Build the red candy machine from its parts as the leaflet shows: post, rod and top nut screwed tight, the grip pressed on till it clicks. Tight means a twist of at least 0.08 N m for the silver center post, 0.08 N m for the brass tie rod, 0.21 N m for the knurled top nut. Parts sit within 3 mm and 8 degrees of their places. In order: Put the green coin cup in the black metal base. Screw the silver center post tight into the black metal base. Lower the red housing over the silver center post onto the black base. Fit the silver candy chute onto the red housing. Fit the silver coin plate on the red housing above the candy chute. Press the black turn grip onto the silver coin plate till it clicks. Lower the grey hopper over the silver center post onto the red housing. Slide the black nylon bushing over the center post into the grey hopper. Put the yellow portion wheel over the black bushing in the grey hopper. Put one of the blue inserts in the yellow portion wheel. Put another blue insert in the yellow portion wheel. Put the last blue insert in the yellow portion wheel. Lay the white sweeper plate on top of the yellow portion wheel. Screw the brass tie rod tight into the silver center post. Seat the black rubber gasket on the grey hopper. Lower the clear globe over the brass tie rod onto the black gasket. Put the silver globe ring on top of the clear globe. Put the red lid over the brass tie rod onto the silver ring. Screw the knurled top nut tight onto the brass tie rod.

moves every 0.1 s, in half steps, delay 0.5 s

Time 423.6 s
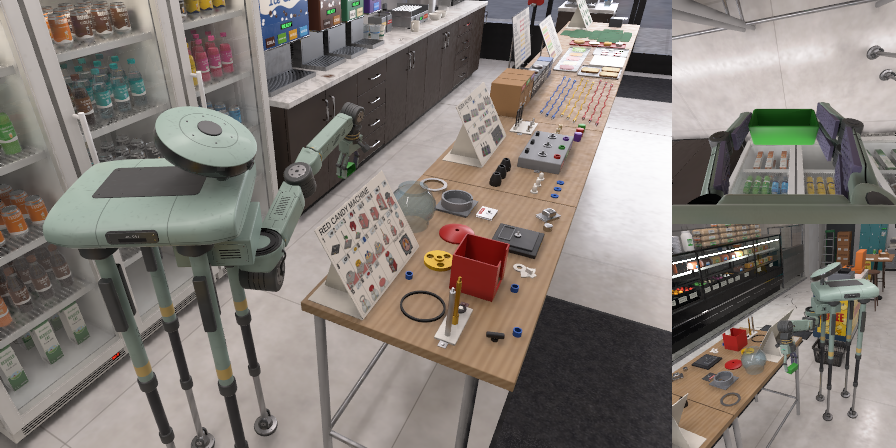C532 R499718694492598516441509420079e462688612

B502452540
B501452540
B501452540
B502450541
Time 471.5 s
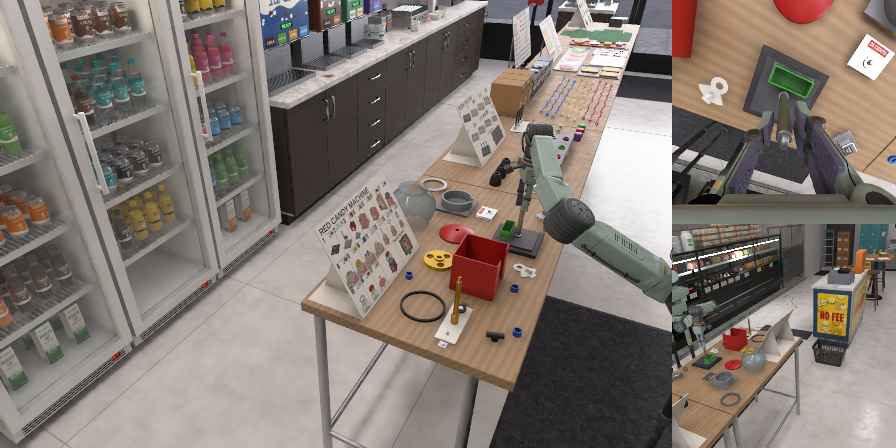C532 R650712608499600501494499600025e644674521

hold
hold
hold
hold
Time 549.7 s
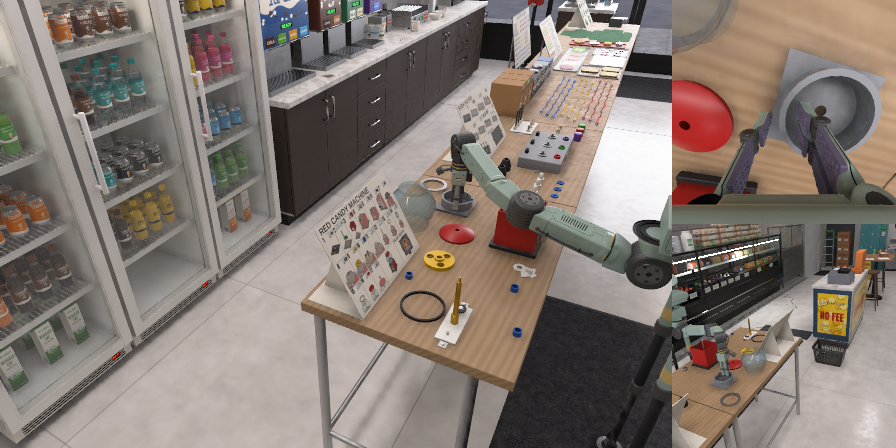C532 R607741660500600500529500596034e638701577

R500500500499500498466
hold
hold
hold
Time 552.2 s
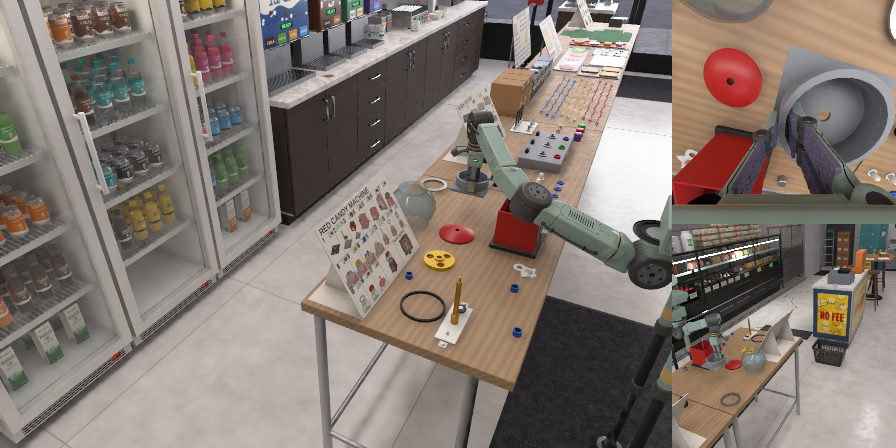C532 R619712645499600500528500596011e635684561

R560436432e520446437
R563450434e514460441
R561468436
R551496450
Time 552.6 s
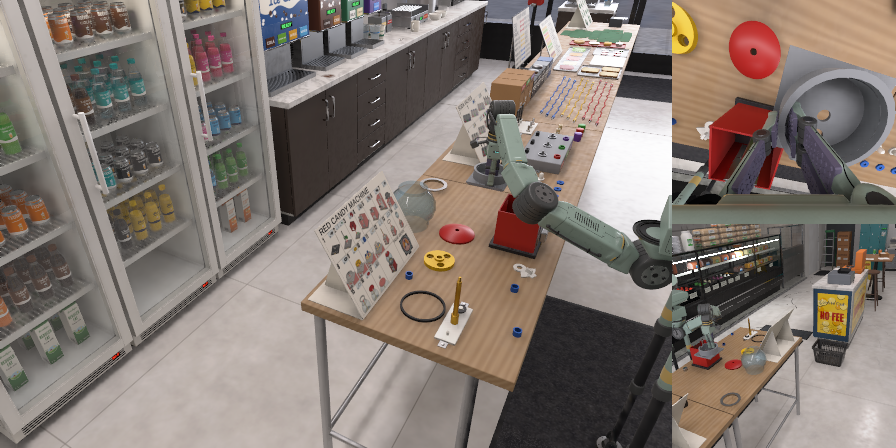C532 R632697629499600500526500596011e635677548

R539516464e492510469
R522524482e488516483
R507518496
R500510500
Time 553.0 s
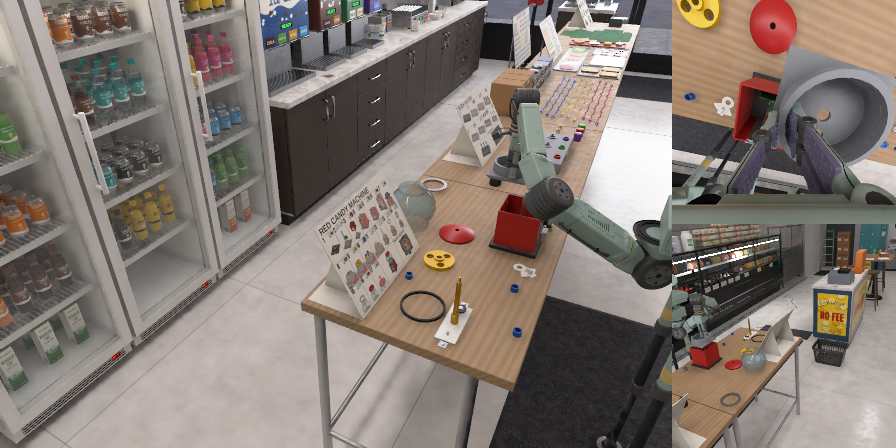C532 R645687615499600500526500597011e638668536

hold
hold
hold
hold
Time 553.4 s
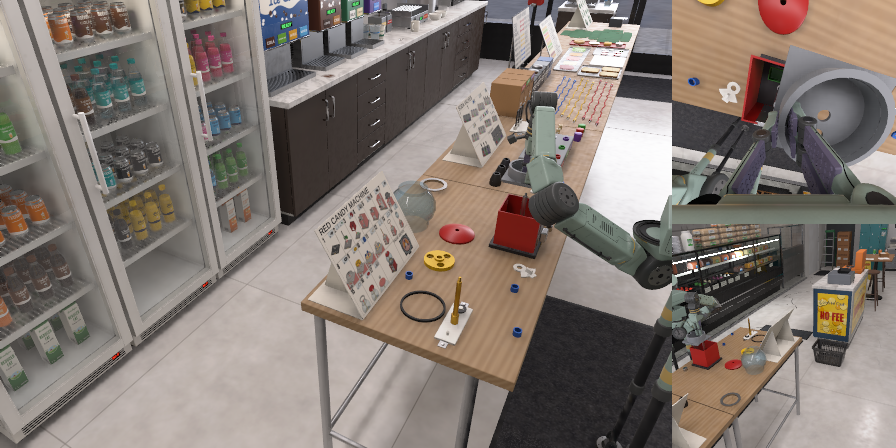C532 R651690611499600500526500597011e636670531

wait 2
R499498490502500499500
R495500477
R488500456
R485502442
R485510440502500499500
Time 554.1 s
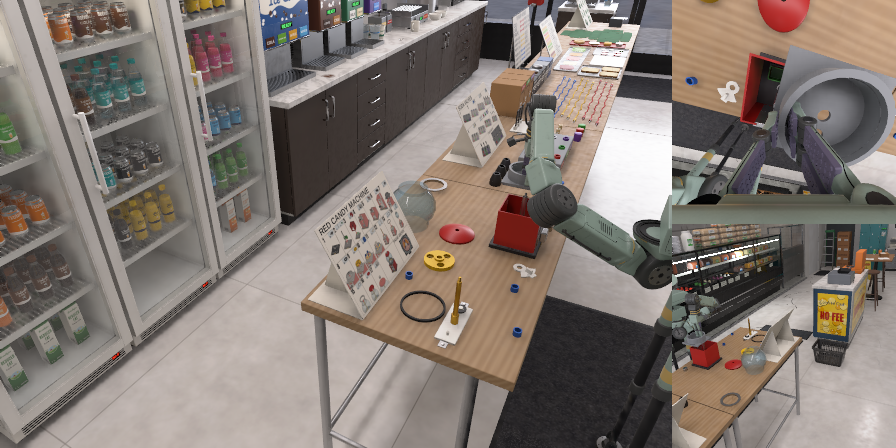C532 R650691610500600500526500597011e636670531

R488518449
R492524469
R496528487499500498500
R499526496
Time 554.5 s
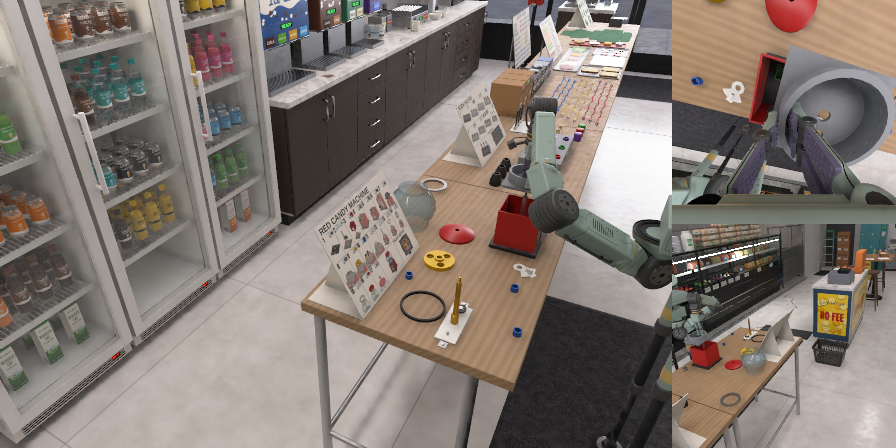C532 R648692601500600501526499597011e635672523

R500518500
R500508500
R500504500
hold
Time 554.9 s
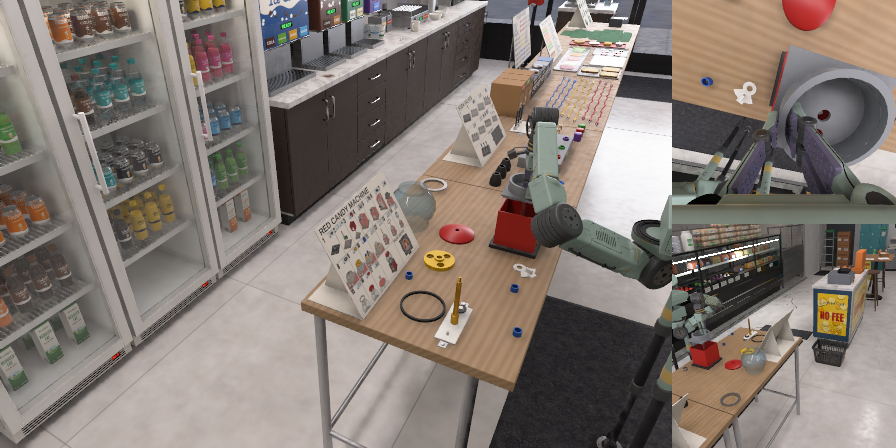C532 R647697595501600501526499597011e634676515

hold
hold
R500506500
R500516500e494516500
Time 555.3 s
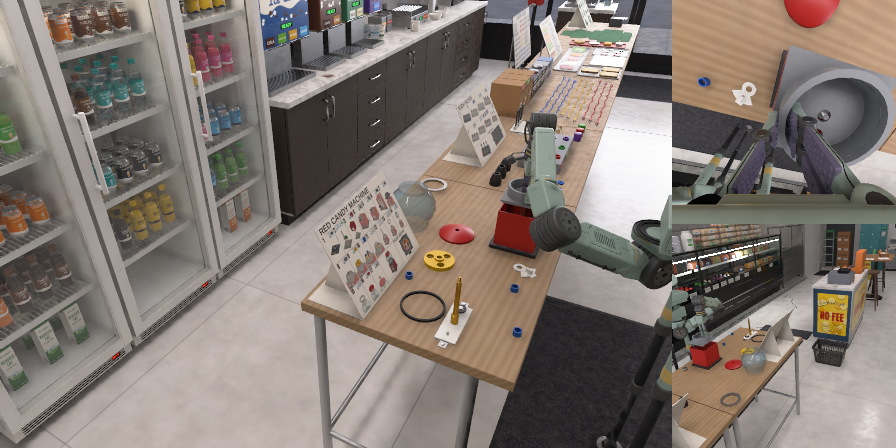C532 R647699595501600501526499597011e633678514

R500524500
R500528500
R500524500
R500518500
R500510500
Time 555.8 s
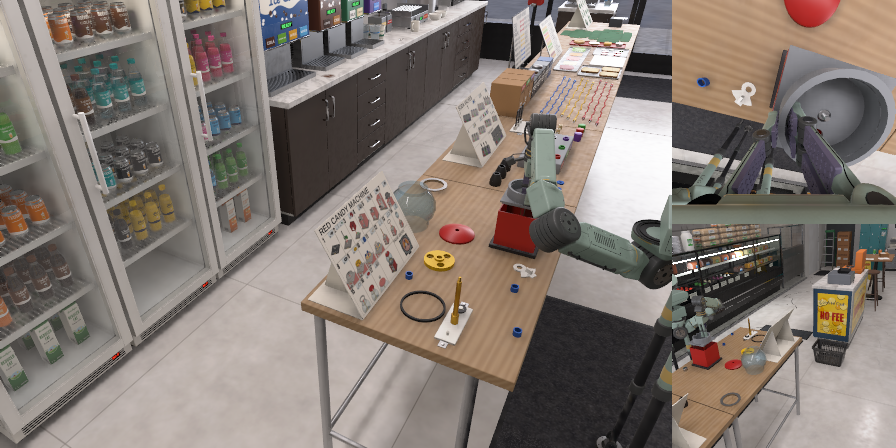C532 R647702595501600501526499597011e633679514

R500504500
hold
hold
R500502500
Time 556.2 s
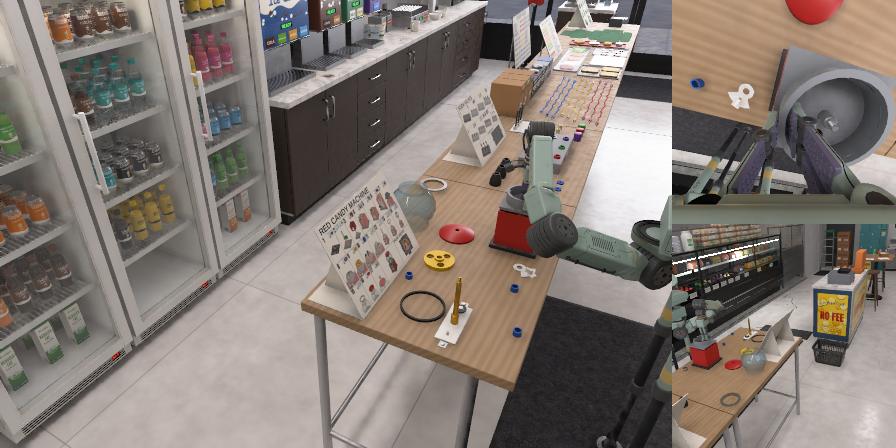C532 R647706595501600501526499597011e631682513

R500504500
R500504500
R502502499
R502502499
hold
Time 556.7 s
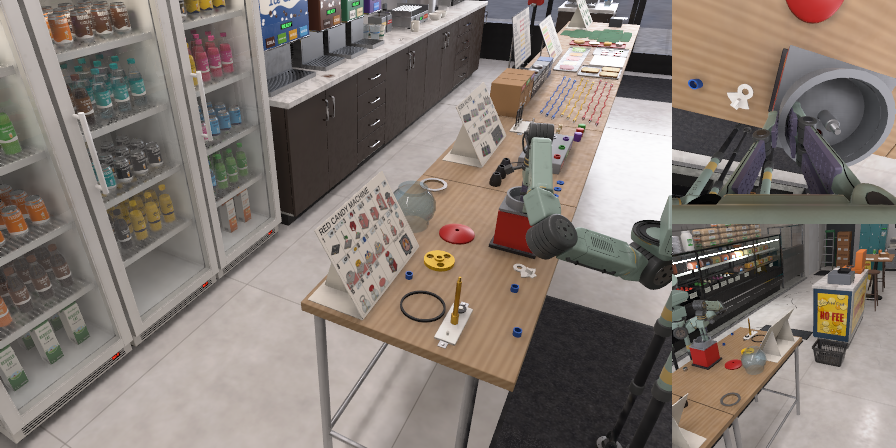C532 R646707595501600501526499597011e631682513

hold
R500500500500500500514
hold
hold
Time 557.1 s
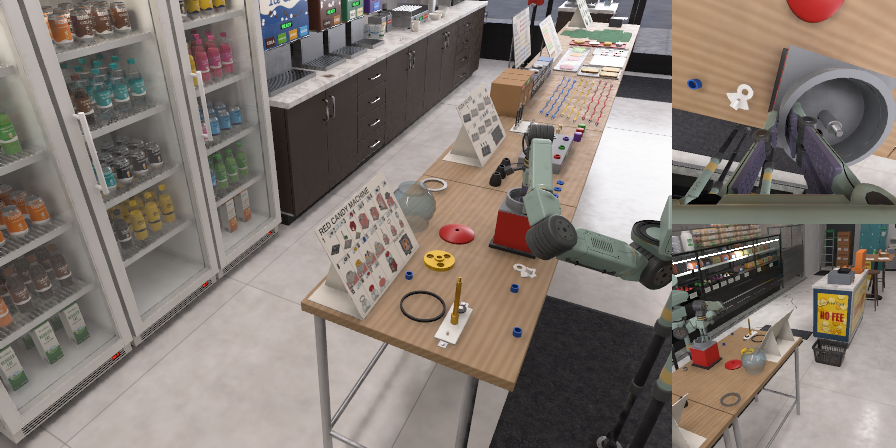C532 R647708595501600501526499597011e631683513

hold
hold
hold
hold
hold
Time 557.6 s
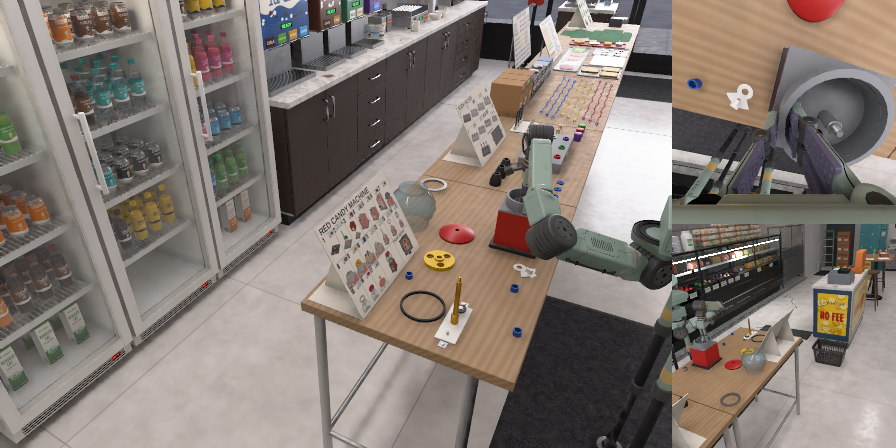C532 R647708595501600500526499597023e631683513

R500490500
R500478500
R500456500
R500438500500502500519
R496430493500510500500
R486434483499522503500e522460495
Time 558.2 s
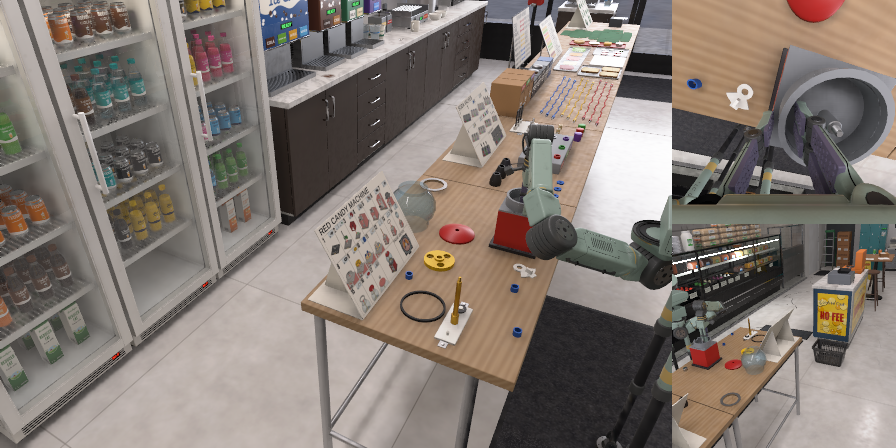C532 R647707595501600501526499597025e631682513

R467464464499538503500e524468465
R451496445497550503500e521488441
R437524428496558501500e512514427
R431538422496564501500e509528424
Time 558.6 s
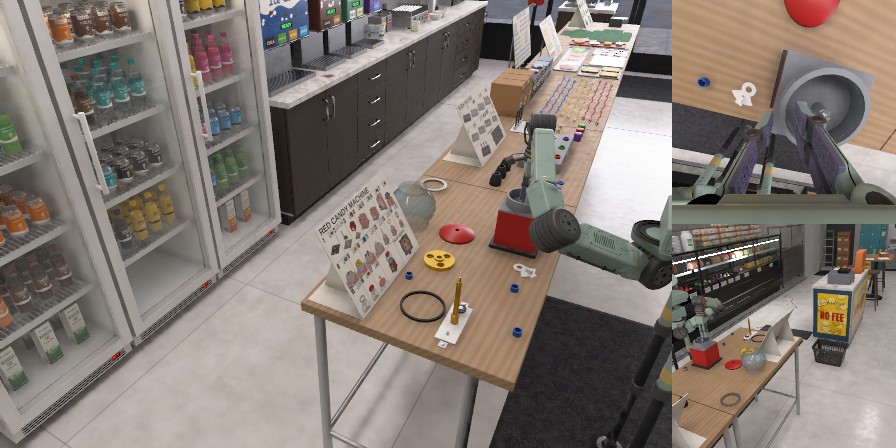C532 R646696594501600501529499596033e634677515

R427544418496566501500e511534423
R430544420495564504500e513532431
R427544418495564504500e514536432
R427544418494564502500e518532438
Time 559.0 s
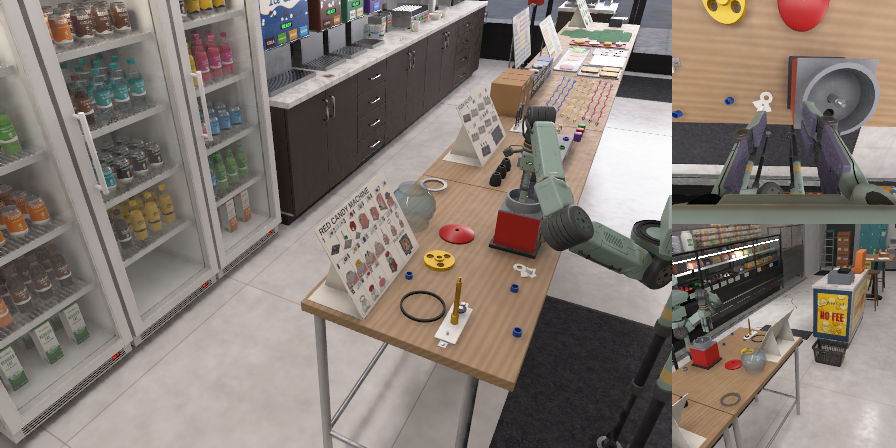C532 R635694582499600499564501577045e638674505

R430544420494564500500e528518438
R429544418494566500500e540500441
R431542422494564502500e542492449
R427542418494564502500e538496454
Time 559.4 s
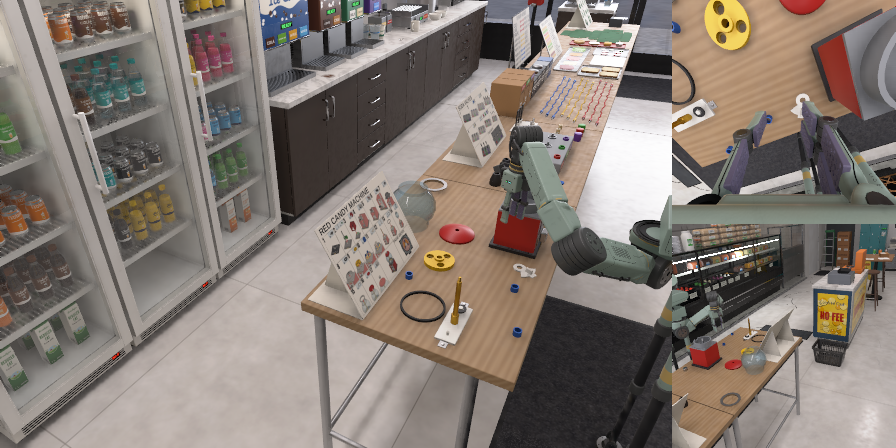C532 R620703565497600497591504541045e640682489

R427542418494564500500e526508462
R428544420492566501500e515522470
R429544422492564501500e517516474
R431546422492564501500e512518477
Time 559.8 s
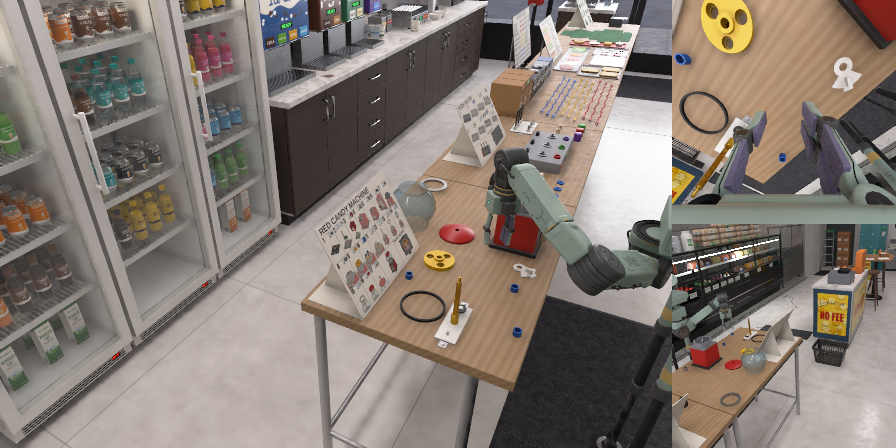C532 R607712550495600495600505501045e647684477

R439544429494556500500e505524482
R451544446496544499500
R469536468496528499500
R486524488498512501500
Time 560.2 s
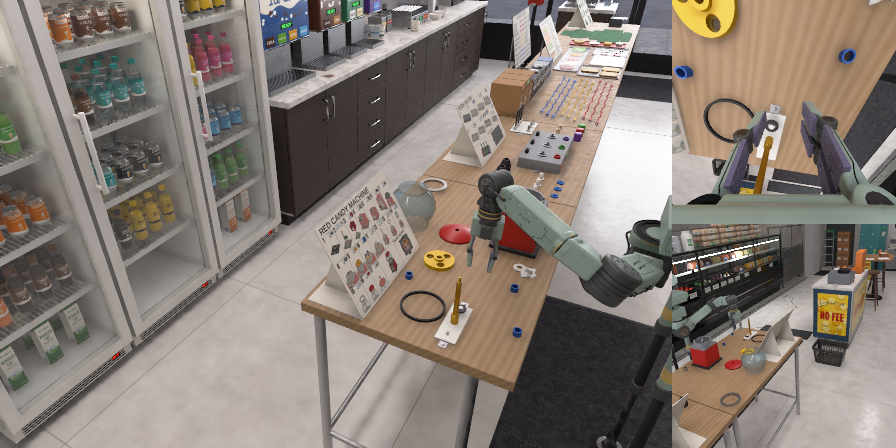C532 R590722530493600493587502451045e652687470

R495512497499504503500
hold
R501500502
hold
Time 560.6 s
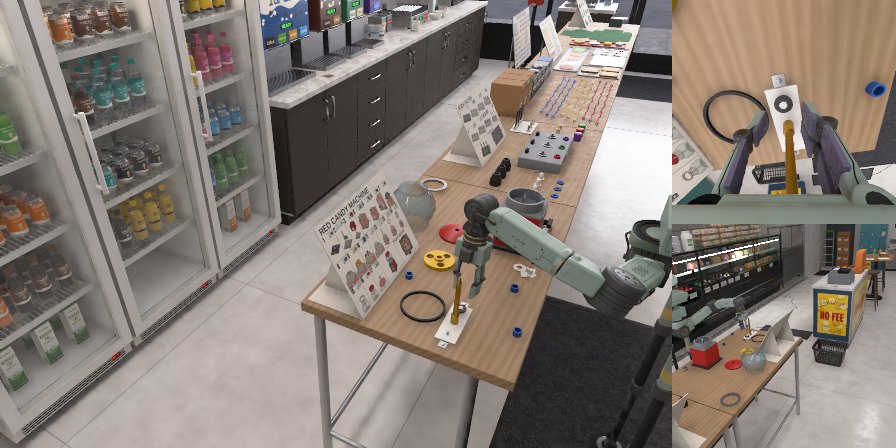C532 R582730520492599492571500429045e652692467

hold
R501508502
R501518502
R498534501
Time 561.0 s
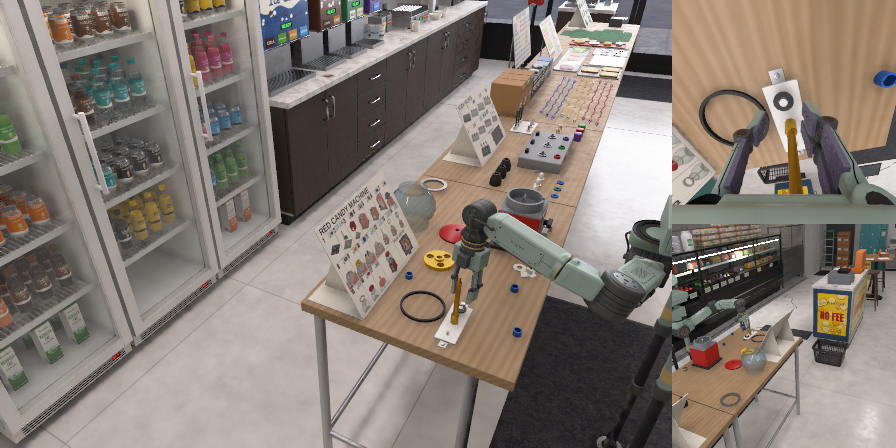C532 R582731520491599492570500428045e652693467

R498546501
R501548502
R501538502
R500526500
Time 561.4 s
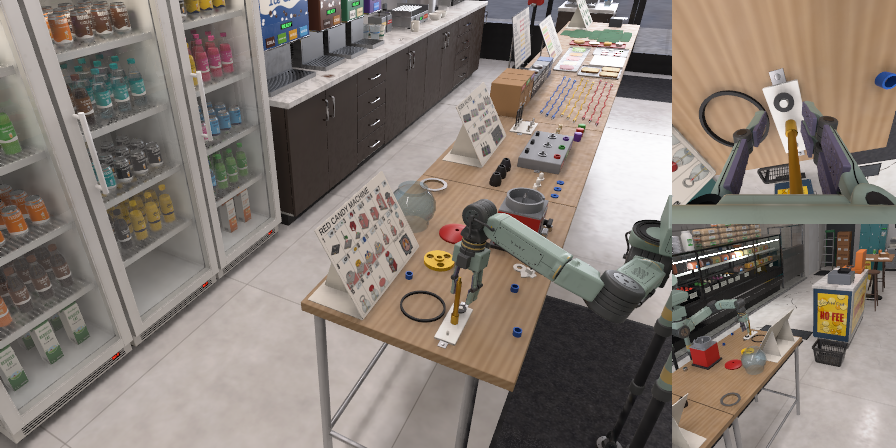C532 R582733520491599492570500428044e652694466

R500514500
R500504500
hold
R500500500500500500476
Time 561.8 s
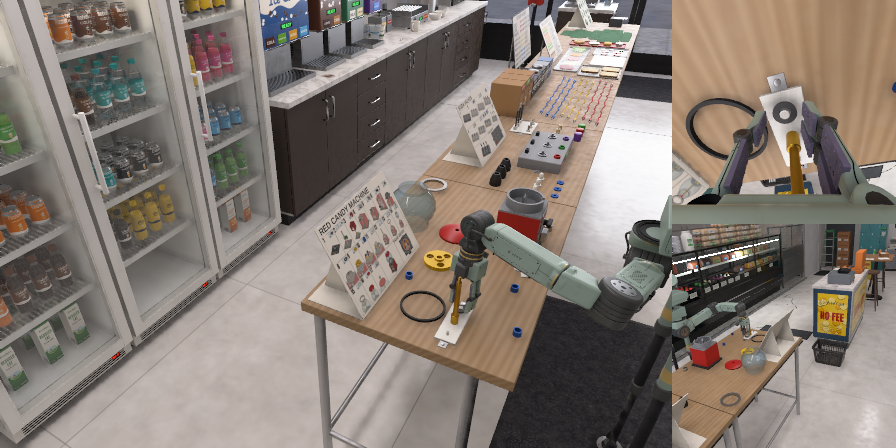C532 R582743520491599491570500428045e652698465

hold
hold
hold
hold
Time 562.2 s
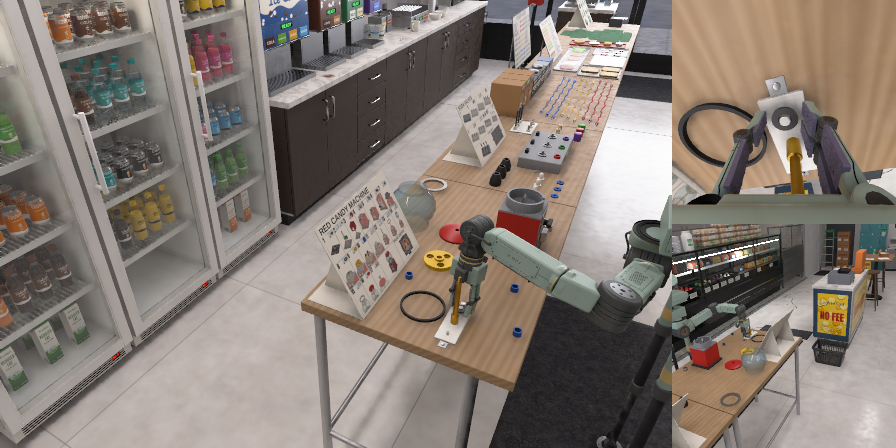C532 R581744520491599492570500428045e652699465

hold
hold
hold
R500490500
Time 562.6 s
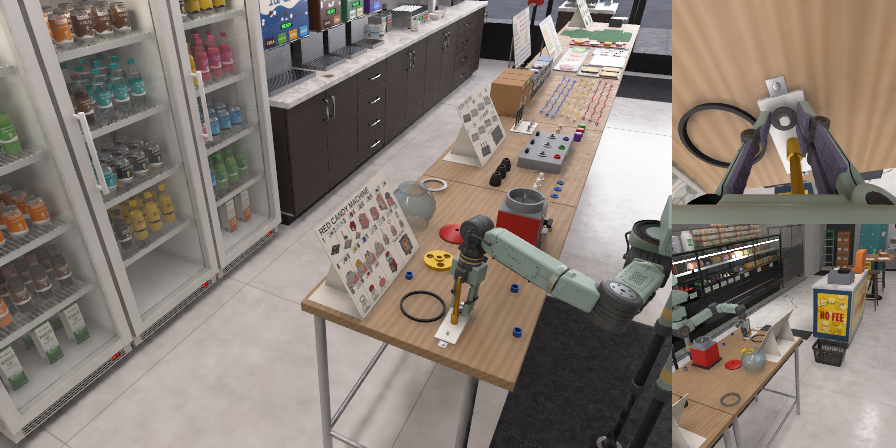C532 R582744520491599492570500428032e652699465

R500478500
R504456505499506498500
R511436513501516497500
R524430530501532496500e509446514
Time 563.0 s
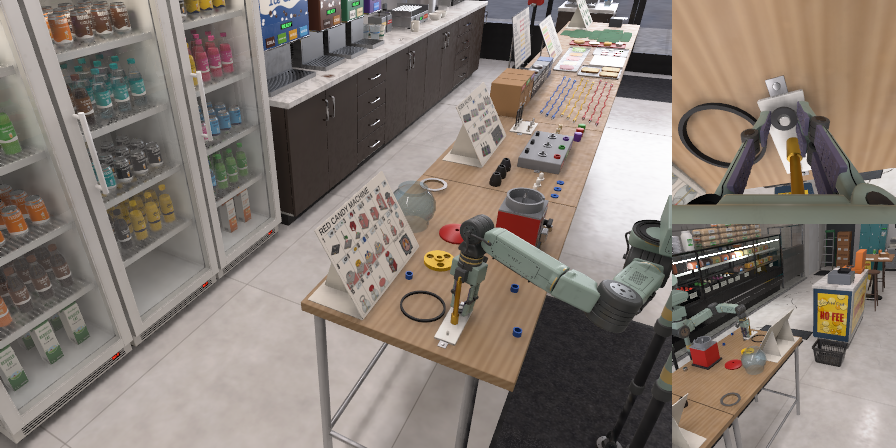C532 R582744520491599492570500428032e652699465

R541430548501544496500e508442518
R555436566500554494500
R560444575500560494500
R563448576500560494500
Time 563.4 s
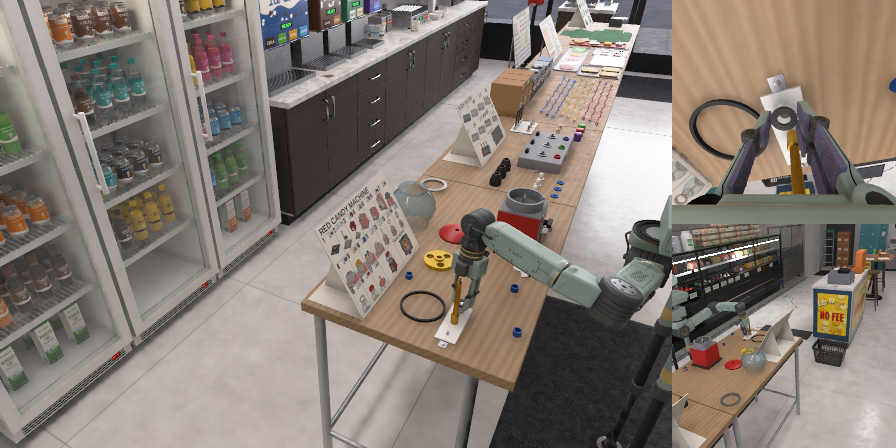C532 R583734522492599493564500423032e652695466

R565448578503560495500
R565446578503562495500
R563448576503560495500
R563448578503560495500
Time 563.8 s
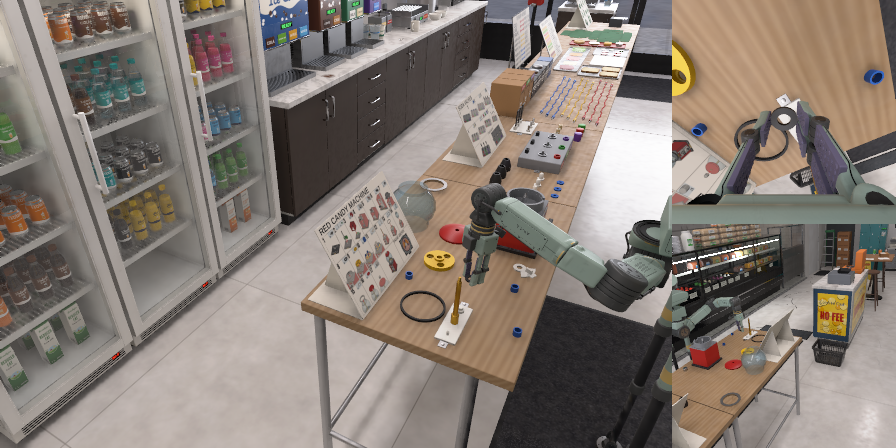C532 R593722534493600495534498406032e652686470

R563448576501560497500
R562448575501560497500
R563446576503562497500e476478556
R563448576504560499500
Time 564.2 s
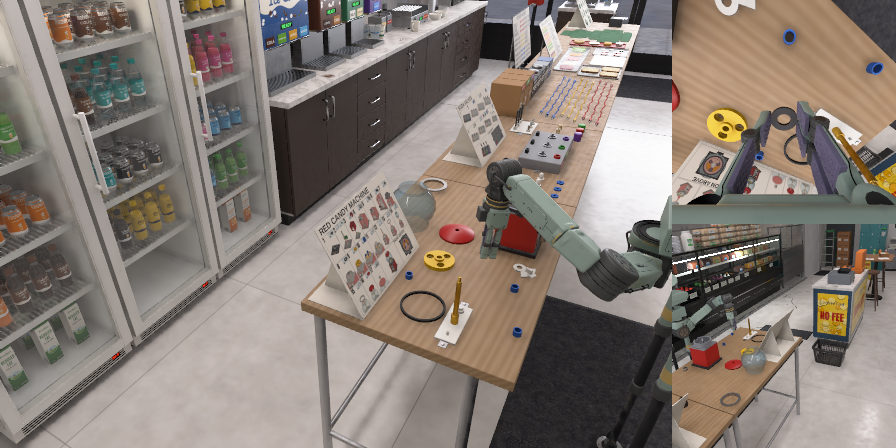C532 R608709552494600500485499401032e648683476

R564450576504560501500
R571456576504560501500
R574464573504560501500
R576476572504560501500e482490567
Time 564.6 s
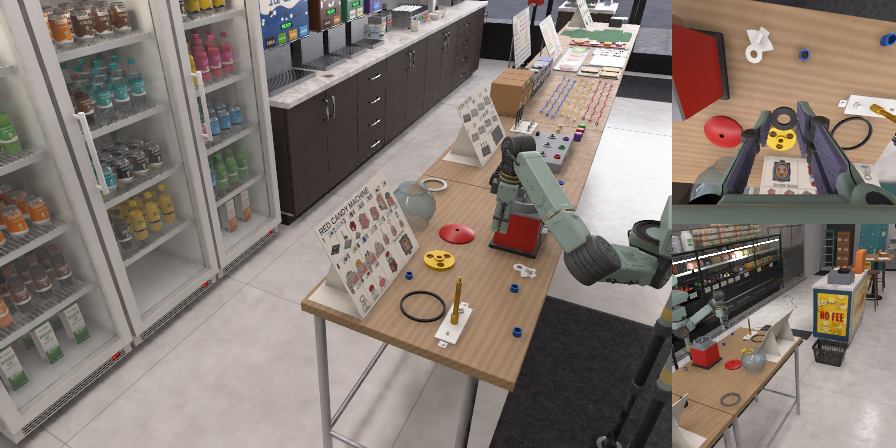C532 R619700567496600502449500414032e643679487

R575488575504560501500e482494569
R564504582505560503500e478504576
R553516586505558503500e478512581
R535528575505548503500e480518567
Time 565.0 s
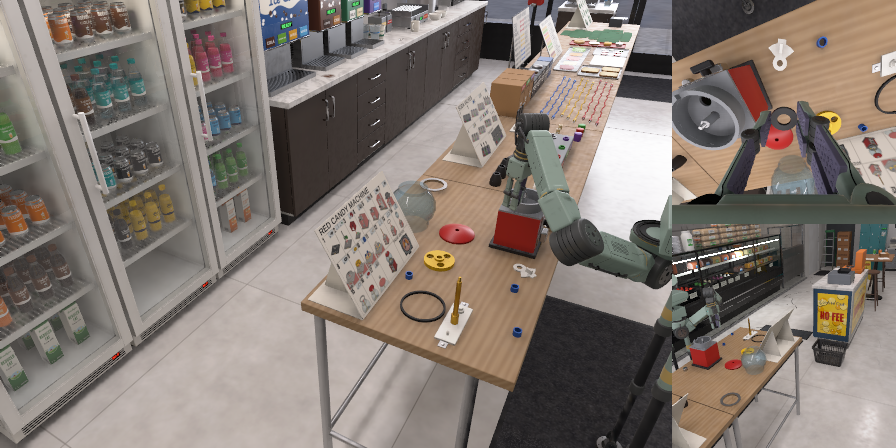C532 R633690582497600507417501444032e638676501

R520532556504534501500
R510528530503518501500
R504520513
R501510502502500499500
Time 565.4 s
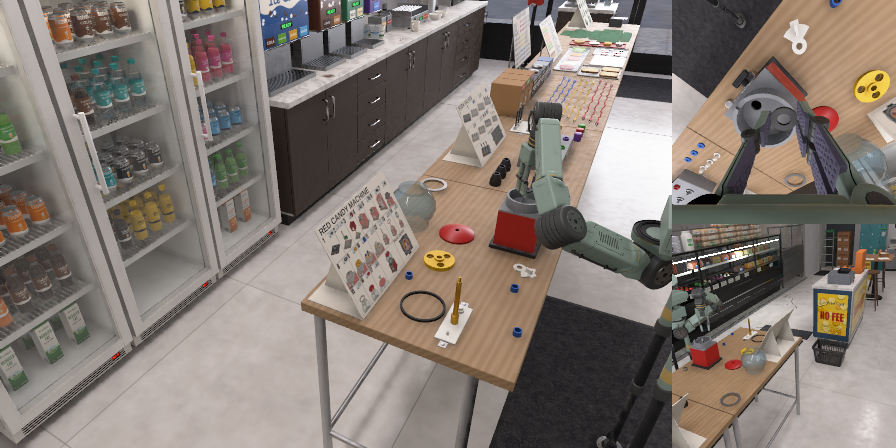C532 R648691601499599510401501489032e634676517

hold
R497502499500500500500
R500500500
hold
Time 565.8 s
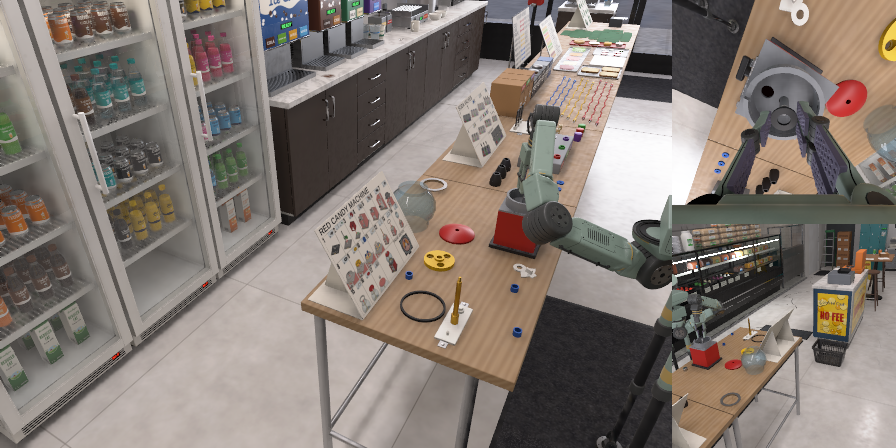C532 R650696607500599512400500501032e631679524

hold
hold
R499506498
R499512498
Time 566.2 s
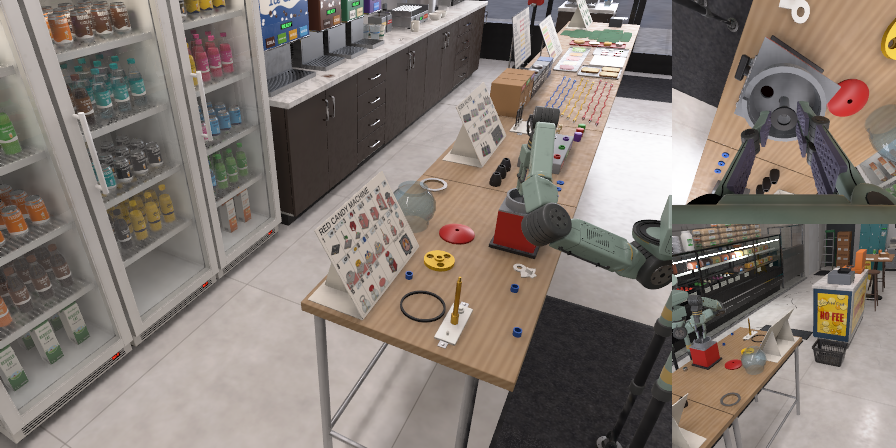C532 R650696607500599512400500501032e631679523

R500520500
R500522500
R500520500
R500516500
R500510500
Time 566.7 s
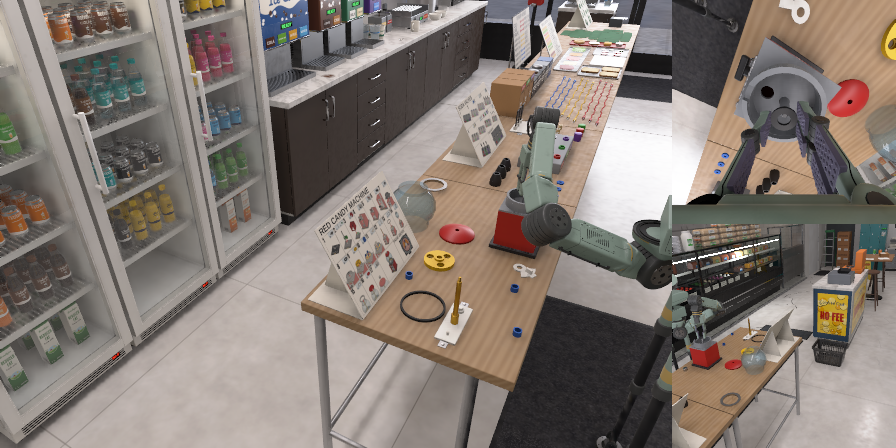C532 R650698607500599512400500501032e631680523

R500506500
hold
hold
R501504497
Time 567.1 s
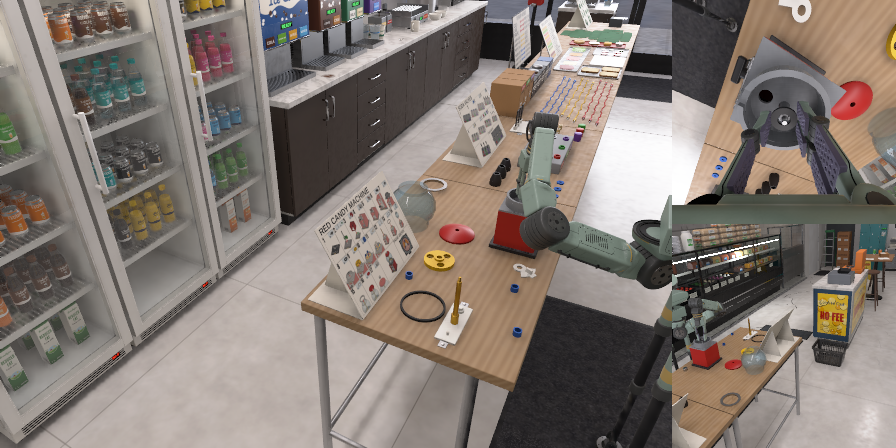C532 R650702607500599512400500501032e630682522

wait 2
R502502499
R503502501
R501502502
R499502503
R498502501
R497502499
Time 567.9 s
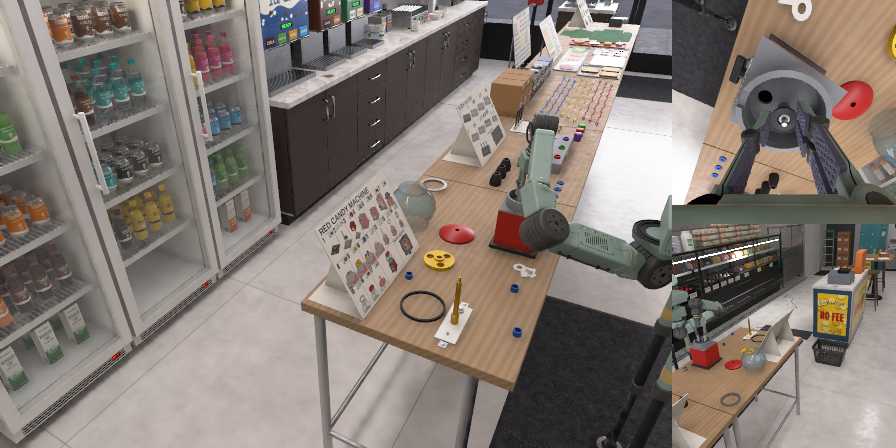C532 R650702607500599513400500501032e630683522

R499500496
R499500496
R501500496
R503500497500500500500
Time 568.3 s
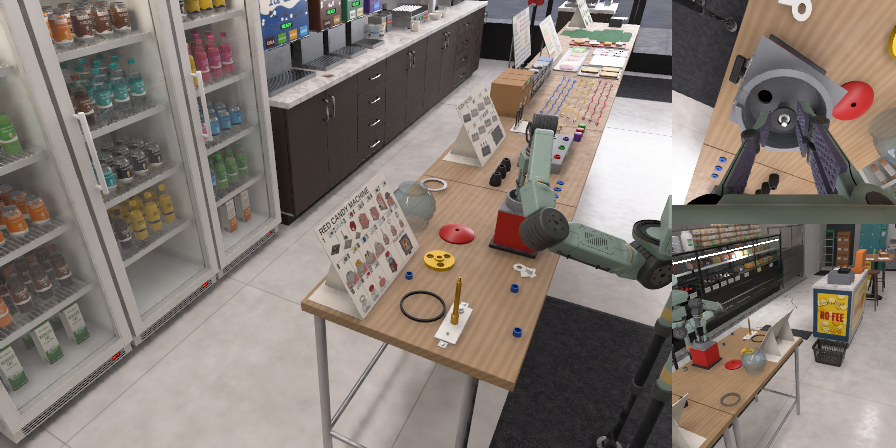C532 R650702607500599512400500501032e630683522

hold
hold
R500500500
hold
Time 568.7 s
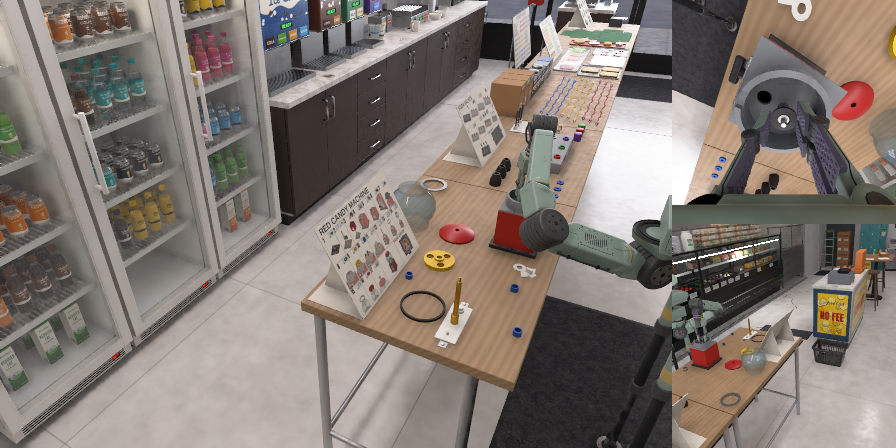C532 R650702607500599513400500501032e630683522

hold
hold
hold
R501500497
hold
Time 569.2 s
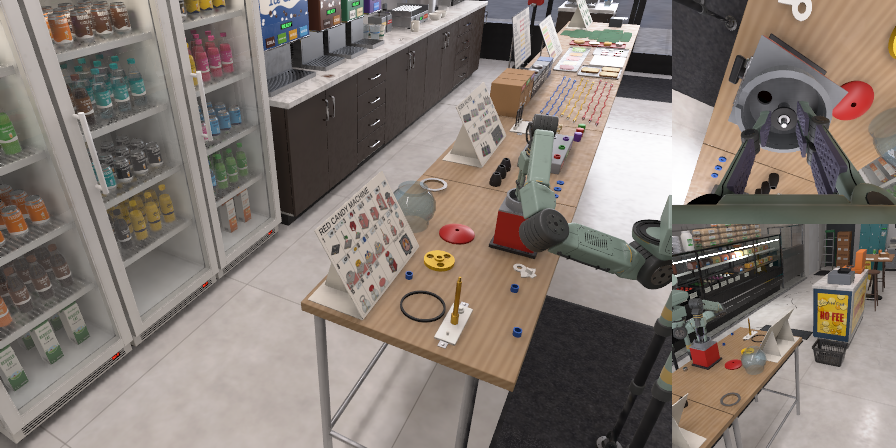C532 R650702607500599512400500501032e630683522

hold
R501508497
R499518498
R499528498
R499528498
R499520498
R499512498
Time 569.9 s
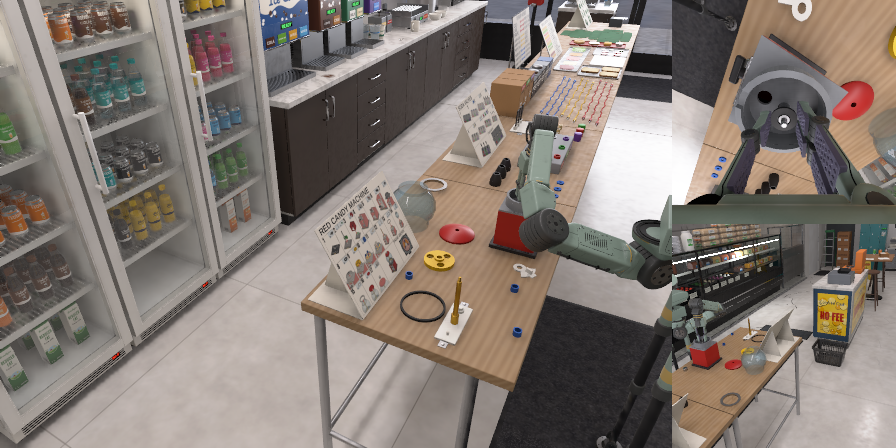C532 R650703607500599513400500501032e630683522

R499506498
hold
hold
hold
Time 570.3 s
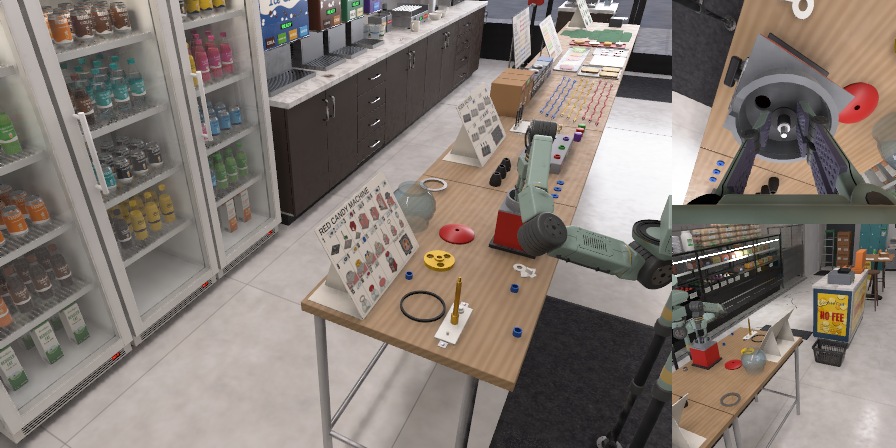C532 R650708607500599513400500501032e629686521

R499502498500500500510
hold
hold
hold
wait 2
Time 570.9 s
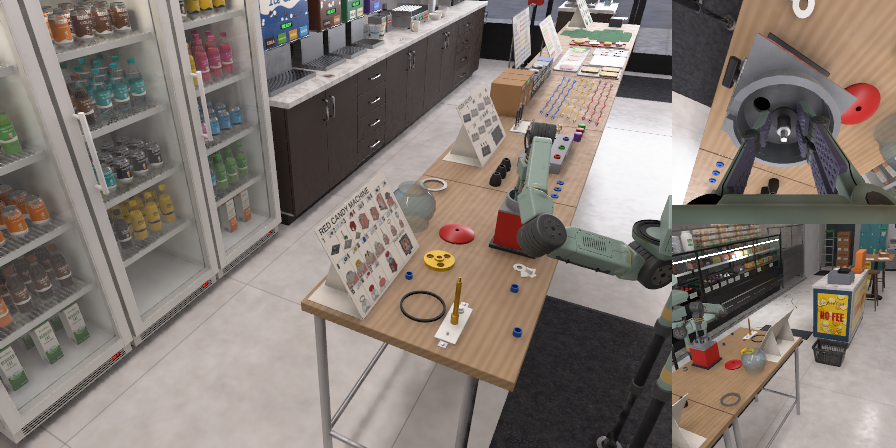C532 R650708607500599513400500501032e628687521

hold
hold
hold
hold
